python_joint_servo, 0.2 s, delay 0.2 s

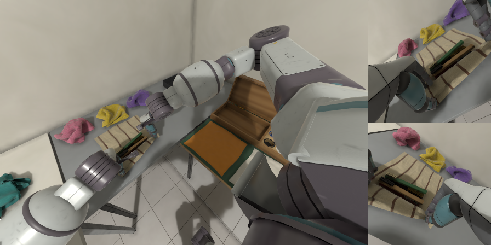R joints 119 62 -116 130 45 -64 82, 585 -217 872, -13 0 -99, 99 0 -13, 0, tips 19 47 154, 26 62 154, 6 62 155. L joints 73 34 -73 128 19 -98 78, 561 -2 839, -1 0 -100, -100 0 1, 37, tips 21 -29 154, 30 -86 154, 6 -86 155. Torso joints 452. Base. Head -45 48. Camera 186 -56 1407, 47 -47 -74, -71 -71 0
right.servo_j([2.084, 1.078, -2.023, 2.268, 0.787, -1.120, 1.431])
right.gripper.move(0.000)
right.move_thumb(0.019, 0.047, 0.154)
right.move_index(0.026, 0.062, 0.154)
right.move_middle(0.006, 0.062, 0.155)
left.servo_j([1.275, 0.591, -1.281, 2.242, 0.340, -1.707, 1.361])
left.gripper.move(0.037)
left.move_thumb(0.021, -0.029, 0.154)
left.move_index(0.030, -0.086, 0.154)
left.move_middle(0.006, -0.086, 0.155)
torso.move(0.452)
base.move(0.000, 0.000, 0.000)
head.move(-0.784, 0.839)

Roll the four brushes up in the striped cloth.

right.move_thumb(0.024, 0.075, 0.143)
right.move_index(0.028, 0.045, 0.148)
right.move_middle(0.007, 0.054, 0.151)
left.servo_j([1.260, 0.594, -1.296, 2.234, 0.311, -1.688, 1.367])
left.gripper.move(0.036)
left.move_index(0.030, -0.087, 0.155)
left.move_middle(0.006, -0.087, 0.154)
